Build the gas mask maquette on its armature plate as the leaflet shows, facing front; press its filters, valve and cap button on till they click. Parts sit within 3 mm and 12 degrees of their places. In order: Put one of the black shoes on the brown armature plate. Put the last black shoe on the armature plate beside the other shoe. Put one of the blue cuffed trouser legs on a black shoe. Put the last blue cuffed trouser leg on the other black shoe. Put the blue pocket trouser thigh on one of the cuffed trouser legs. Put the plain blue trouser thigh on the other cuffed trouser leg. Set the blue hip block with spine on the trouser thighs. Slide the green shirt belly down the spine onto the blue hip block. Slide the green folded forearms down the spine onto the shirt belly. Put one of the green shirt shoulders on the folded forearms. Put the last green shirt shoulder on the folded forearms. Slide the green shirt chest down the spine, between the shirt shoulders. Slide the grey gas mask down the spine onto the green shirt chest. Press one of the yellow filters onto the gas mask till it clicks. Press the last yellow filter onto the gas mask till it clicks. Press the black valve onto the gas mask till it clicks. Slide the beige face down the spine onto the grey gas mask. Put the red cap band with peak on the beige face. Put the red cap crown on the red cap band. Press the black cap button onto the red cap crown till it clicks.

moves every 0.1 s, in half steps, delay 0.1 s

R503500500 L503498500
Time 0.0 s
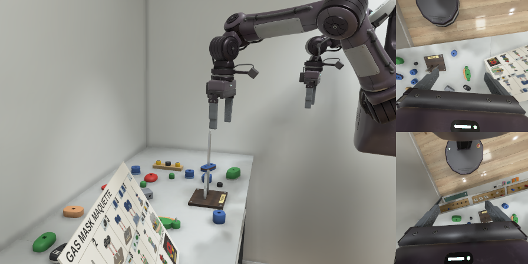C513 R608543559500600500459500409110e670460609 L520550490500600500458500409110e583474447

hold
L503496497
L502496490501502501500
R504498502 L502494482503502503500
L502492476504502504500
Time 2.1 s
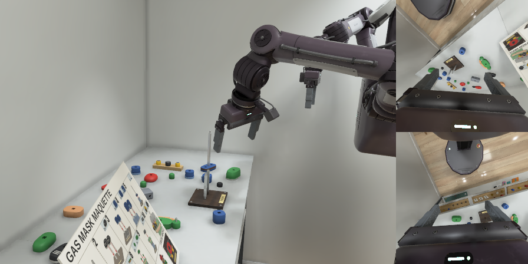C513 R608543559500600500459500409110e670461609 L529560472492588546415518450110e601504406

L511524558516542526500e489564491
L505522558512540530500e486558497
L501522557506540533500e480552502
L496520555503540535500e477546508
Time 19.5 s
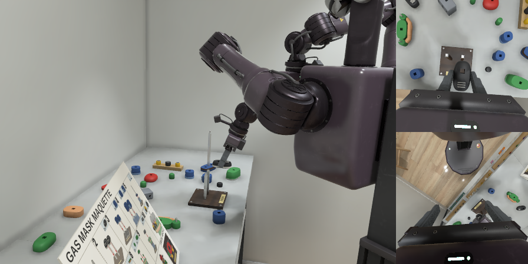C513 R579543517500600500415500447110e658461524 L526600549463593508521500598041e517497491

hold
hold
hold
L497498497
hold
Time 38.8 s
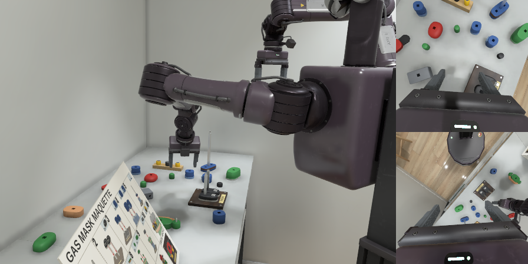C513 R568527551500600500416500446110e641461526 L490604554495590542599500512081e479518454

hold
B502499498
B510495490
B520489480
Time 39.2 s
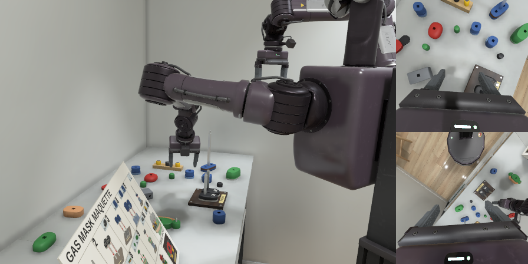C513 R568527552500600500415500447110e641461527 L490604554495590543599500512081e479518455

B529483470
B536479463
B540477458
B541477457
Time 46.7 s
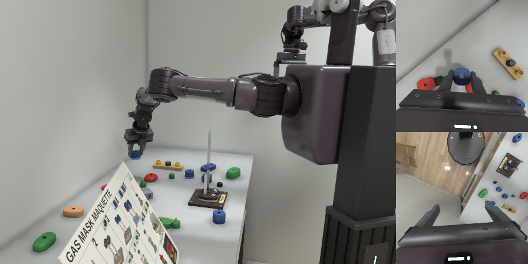C513 R596527597500600500405500469110e661461555 L436607594476590536583500556040e477522501

L506486483
L505494493500498500500
hold
hold
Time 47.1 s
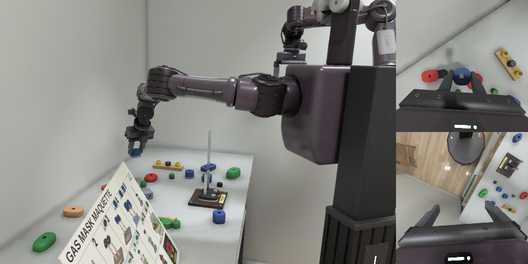C513 R596527597500600500405500469110e661461555 L437604590474591533579500561040e476522498

hold
hold
L501498499
hold
L503498500
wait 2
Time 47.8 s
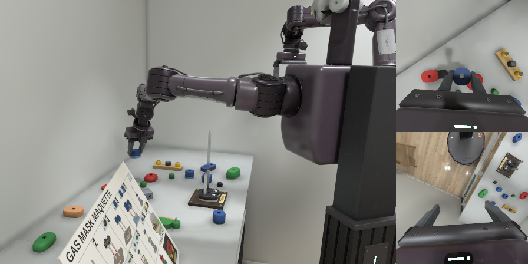C513 R596527597500600500405500469110e662461555 L437604590474591533579500562040e477522498

hold
B499501503
B497503513
B495505528
B492508543
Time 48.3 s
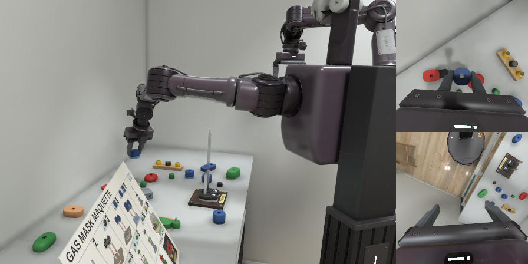C513 R595527596500600499406500467110e660461555 L435604587473591533578500563040e476522495

B489510554
B487512562
B486513569
B486513572
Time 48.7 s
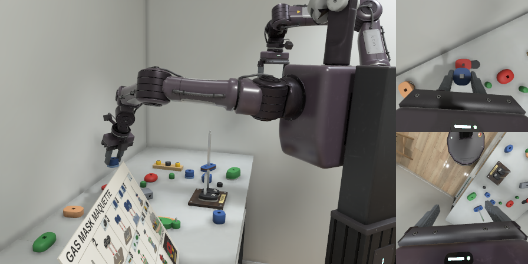C513 R574527586500600500412500453110e646461556 L418604553469591528567500574040e474522469

B486513571
L504496502 B486512567
B487511561
B490509552
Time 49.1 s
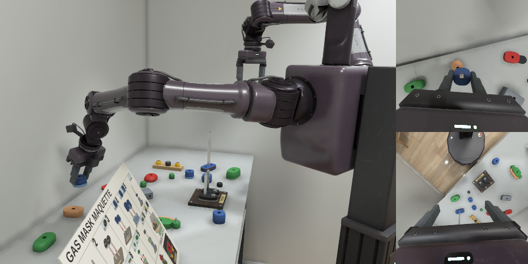C513 R550527569501600500424500435110e627461555 L405604503464591521550500587040e477522432

B492507540
B495505525
B498503511
hold
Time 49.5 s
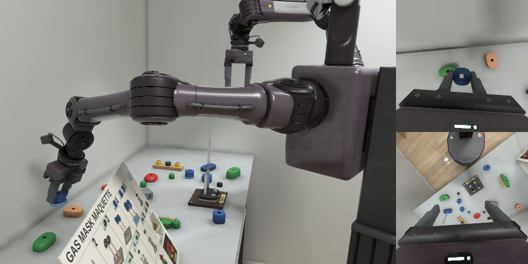C513 R538527556501600500433500426110e616461552 L402604472461591517538500592040e483522412

hold
hold
hold
hold
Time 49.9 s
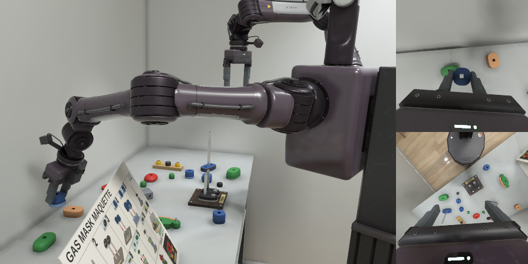C513 R538527557500600500433500426110e615461552 L402604472461591516538500592040e483522411

hold
hold
hold
hold
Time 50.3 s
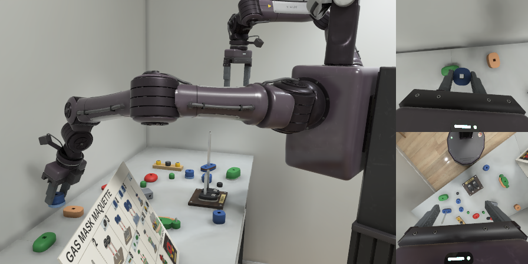C513 R538527556500600500433500426110e615461552 L402604471461591516538500593040e483522411

L526496514499508499500
L551494529497518497500
L572490542497524497500
L587490553496530496500
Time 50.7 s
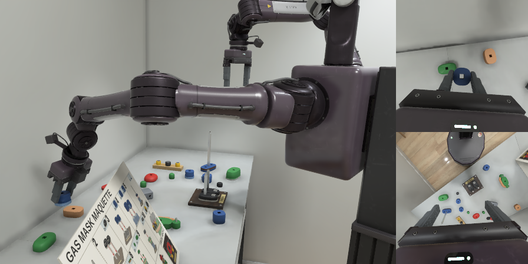C513 R538527556501600500433500426110e615461552 L407604474463591518544500590040e483521410

L598490562497534494500
L605490566497538494500
L609490565499540496500e498490507
L611490566499540496500e497488511
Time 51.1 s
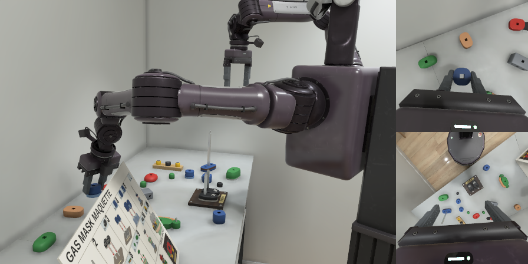C513 R538527556500600500433500426110e615461552 L427602487471593524565501576040e484521408

L609490568500540497500e494492520
L609490568500538497500e492494524
L609490568503538497500e492492529
L609490565503540497500
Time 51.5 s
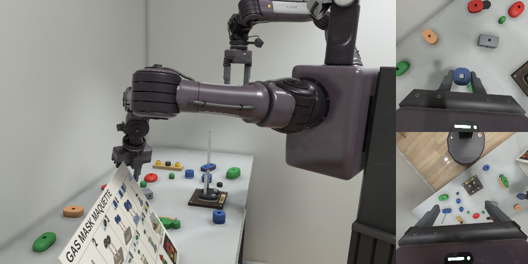C513 R538527556500600500433500426110e615461552 L451600502481593531585500553040e483519411

L609488565504540499500
L609488565504538499500
L609490565506538500500
L608490566507538502500e492488559
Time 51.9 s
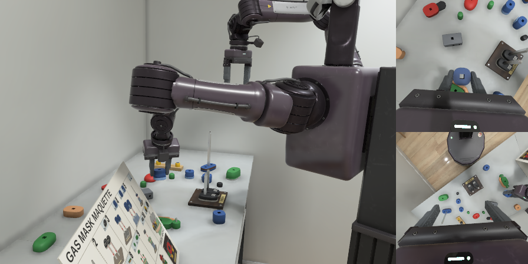C513 R538527556500600500433500426110e615461551 L475598517492593537597498526040e481517419

L604490565507538502500
L598490559507534502500
L587492550507530502500
L575492545507526502500
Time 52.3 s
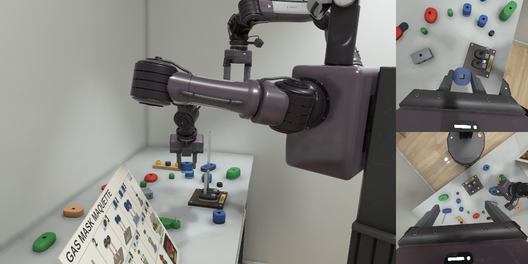C513 R538527556500600500433500426110e615461552 L497597531502591542600498498040e479515431

L564496539507522502500
L551500534506516500500
L533506530504510499500
L516512523
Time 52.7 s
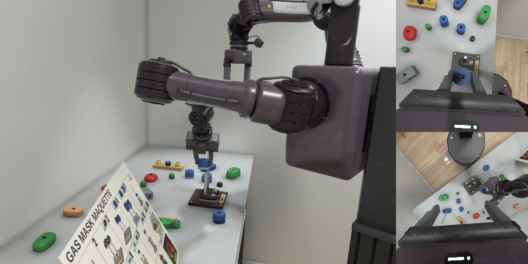C513 R538527556500600500433500426110e615461552 L511596540509589545598500481040e480516441

L507510510
L503502503
hold
hold
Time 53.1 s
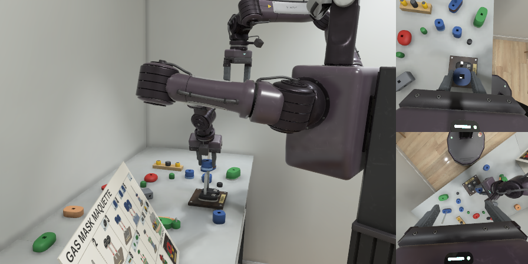C513 R538527556500600500433500426110e615461552 L513598543510588546598500480040e480517444

hold
hold
hold
L500500497
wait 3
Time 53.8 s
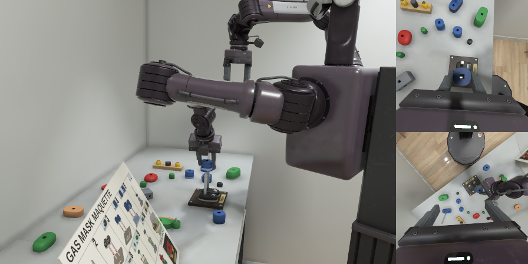C513 R538527556500600500433500426110e615461552 L513598543510588546598500480040e480517444

L508502523501502501500
L511506544e509498551
L512514546
L510520534
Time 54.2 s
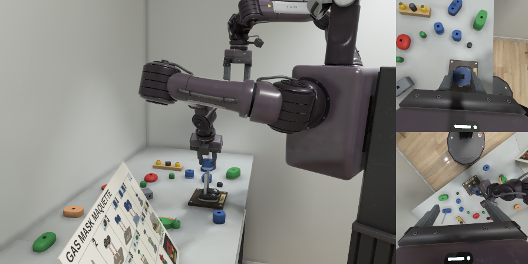C513 R538527556500600500433500426110e615461552 L514600549510588546598500479040e481517449

L506524519
L501520504500500500500
L500512497
hold
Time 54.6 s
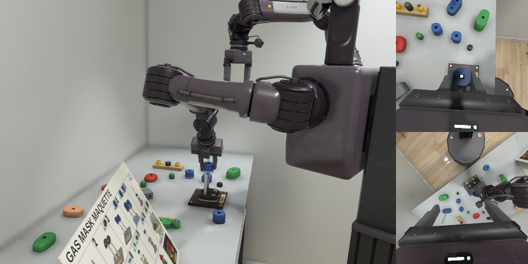C513 R538527556500600500433500426110e615461552 L515605553510588546598500479040e482519455

hold
hold
L501520499
L501542499
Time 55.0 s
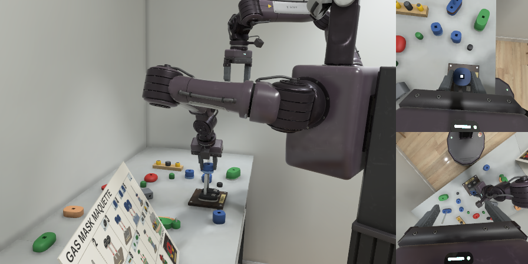C513 R538527556500600500433500426110e615461552 L515605553510588546598500479040e482520455

L501552499
L501552499
L501548499
L501538499
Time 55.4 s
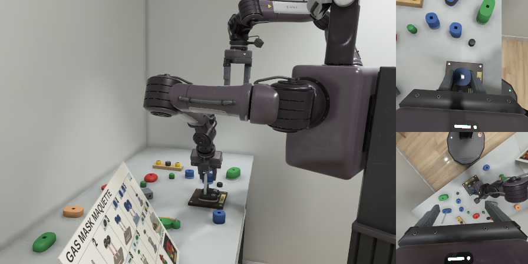C513 R538527556500600500433500426110e615461552 L515617553510588546598500479040e482525457

L501528499
L501520499
L501508499
hold
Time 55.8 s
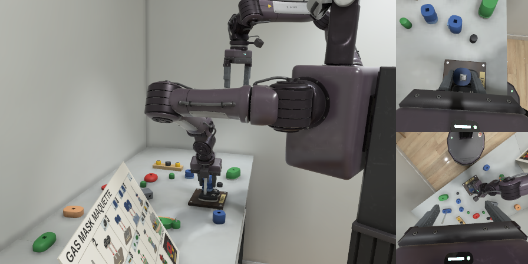C513 R538527556500600500433500426110e615461552 L515623553510588546598500479040e482529458

hold
L501500499500500500511
hold
hold
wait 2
